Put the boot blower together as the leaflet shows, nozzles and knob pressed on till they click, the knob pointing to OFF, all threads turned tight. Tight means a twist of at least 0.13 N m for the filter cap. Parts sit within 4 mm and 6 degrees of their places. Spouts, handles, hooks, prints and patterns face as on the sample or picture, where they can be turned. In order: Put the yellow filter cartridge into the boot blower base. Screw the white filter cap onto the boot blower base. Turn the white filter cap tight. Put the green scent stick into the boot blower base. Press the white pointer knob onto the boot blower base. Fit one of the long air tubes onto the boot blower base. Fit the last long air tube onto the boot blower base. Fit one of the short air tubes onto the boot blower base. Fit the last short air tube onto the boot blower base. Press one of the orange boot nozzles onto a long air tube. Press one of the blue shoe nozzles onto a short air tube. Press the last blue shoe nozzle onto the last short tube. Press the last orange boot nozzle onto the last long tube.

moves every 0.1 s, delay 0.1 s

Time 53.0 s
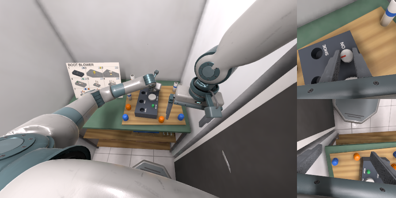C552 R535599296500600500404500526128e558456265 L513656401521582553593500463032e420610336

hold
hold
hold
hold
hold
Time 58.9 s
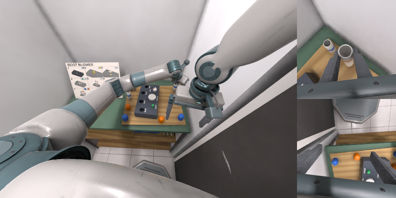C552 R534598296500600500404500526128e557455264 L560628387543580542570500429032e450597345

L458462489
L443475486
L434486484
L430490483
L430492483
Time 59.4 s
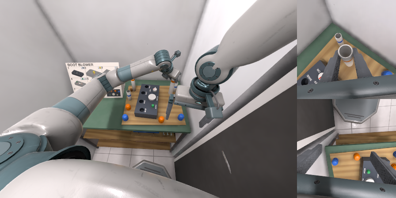C552 R534598296500600500404500526128e558455264 L540615383543580542570500429032e435592347

L430492482
L430493482
L430493482
L430492483
L430493482e430487473
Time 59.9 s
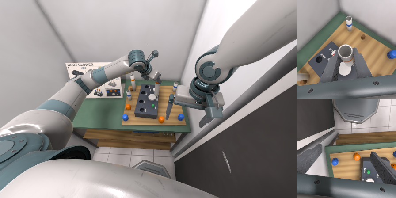C552 R535598296500600500404500526128e558455264 L512612376543580542570500429032e408591342

L432496483e430486468
L437501484e434487465
L453514487
L471526491
L488531495
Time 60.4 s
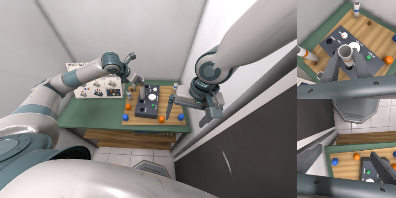C552 R535598296500600500404500526128e558455264 L487613371543580542570499429032e381587330

L496528498
L500518499
hold
L500502498
hold
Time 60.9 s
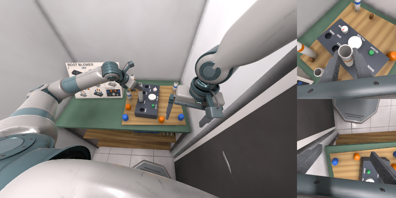C552 R535598296500600500404500526128e558455264 L485622371543580542570499429032e376591324

hold
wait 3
L502498499
hold
hold
hold
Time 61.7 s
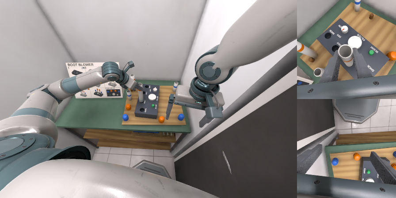C552 R535598296500600500404500526128e558455264 L485622371543580542570499429032e376591324

hold
L501499498
hold
L502501498
L502503498
L501505498
L501506498
L500507498
L500507498
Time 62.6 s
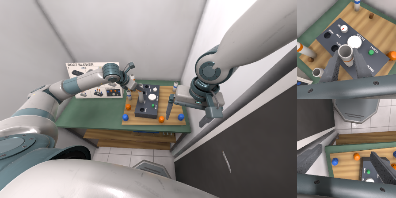C552 R535598296500600500404500526128e558455264 L485624370543580542570500429032e376592324

L501508498
L501508499
L501509499
L501510499
L501510499
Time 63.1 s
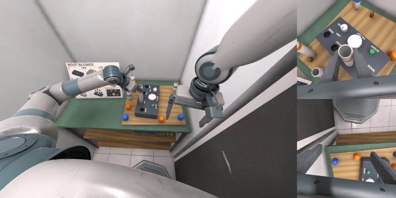C552 R535598296500600500404500526128e558455264 L485626371543580542570500429032e376593323

L501510499
L501510498499500501500
L501510498
L501510498
L501511498
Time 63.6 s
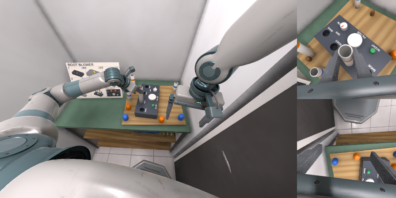C552 R535598296500600500404500526128e558455264 L485630371543580542570500429032e376595323

L501511498
L501511498
L501510498
L501511498
hold
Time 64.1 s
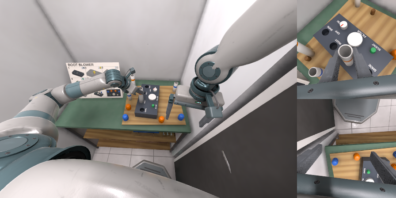C552 R535598296500600500404500526128e558455265 L485632371543580542570500429032e376596322

hold
L501505499
L501500499500500500500
L501499499
L501499498500500500514
hold
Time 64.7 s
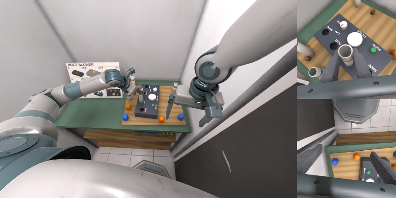C552 R535598296500600500404500526128e558455264 L485631371543580542570500429032e376596322

hold
hold
hold
hold
L499490497
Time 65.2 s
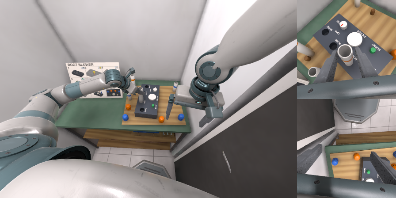C552 R535598296500600500404500526128e558455264 L485631370543580542570500429046e376596322

L496480495e495487503
L493468493
L491460491500499500500
L492450494500495500500
L491447503500490500500
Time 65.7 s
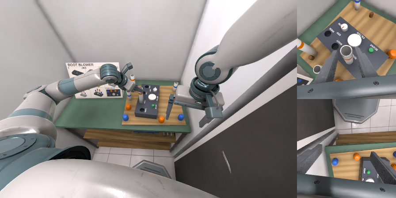C552 R535598296500600500404500526128e558455264 L483621368543580542571499429046e374591323

L487463522500487501500
L482485542500485501507
L478506556500485500500
L476515562501485500500e503503501
L475519562501485500500
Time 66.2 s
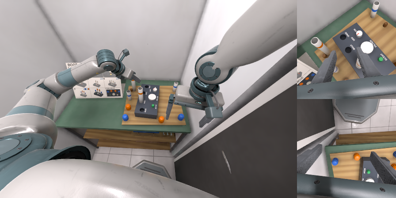C552 R535598296500600500404500526128e558455264 L476612382534580549583500444053e376586327

L475519561501485500500
L477518557501484500500
L479517552501484501500
L483518541501484501500
L487519529501485501500
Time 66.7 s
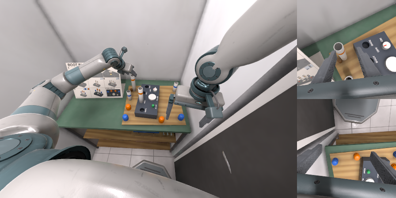C552 R535598296500600500404500526128e558455264 L466620406522580555593500463053e379588328

L492515515
L497508506501494500500
hold
hold
hold
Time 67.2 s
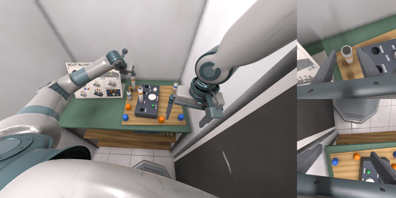C552 R535598296500600500404500526128e558455264 L464625412516580558597500474053e383591330

hold
L502513504
L503527508500501500500
L504537511
L504535511
L503526507
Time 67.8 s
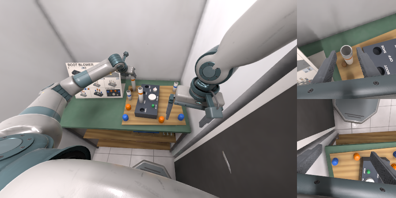C552 R535598296500600500404500526128e558455264 L464632414516580558596500474053e384594329

L502516504
hold
hold
hold
L501499499
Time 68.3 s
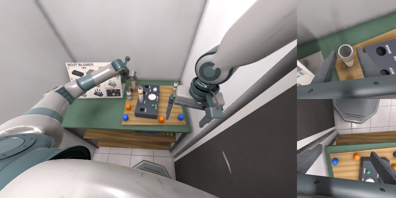C552 R535598296500600500404500526128e558455264 L465639417516580558596500473053e386597328

L501499499500500500472
hold
hold
hold
L501499499500500500493
hold
L501499499500500500504
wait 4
L501489498
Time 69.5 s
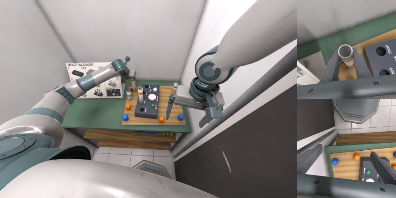C552 R535598296500600500404500526128e558455264 L465639417516580558596500473032e386597329

L501478498
L500463498
L503455496
L514453485e506482513
L527458472e512487514
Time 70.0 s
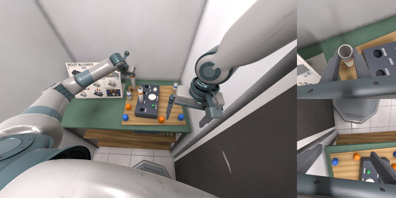C552 R535598296500600500404500526128e558455264 L465628416516580558596500473032e386594330

L539462461e520492516
L545466456e527496518
L546470455e532498519
L543477457e534500517
L532497467e525507509
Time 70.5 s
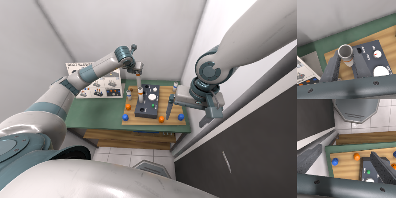C552 R535598296500600500404500526128e558455264 L481614401516580558596500473032e393590337

L519518480e514514500
L509530490e504517494
L503528496
L502517498
hold
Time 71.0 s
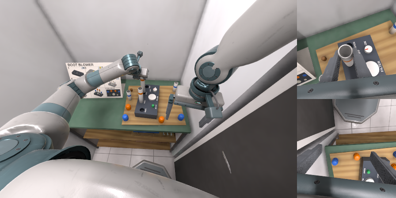C552 R535598296500600500404500526128e558455264 L487621394516580558596500473032e399594337

hold
L501500498
hold
hold
hold
hold
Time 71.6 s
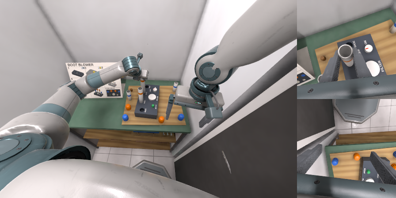C552 R535599296500600500404500526128e558455264 L487623394516580558596500473032e399596337

hold
L500500499
L500502499
L500505499
L500506499
L501506499
L501506499
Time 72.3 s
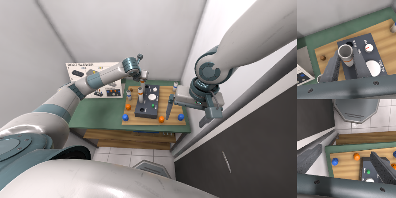C552 R535599296500600500404500526128e558455264 L487624394516580558596500473032e398596336

L501507499500499501500
L501508499
L500508499
L500509499
L500509499
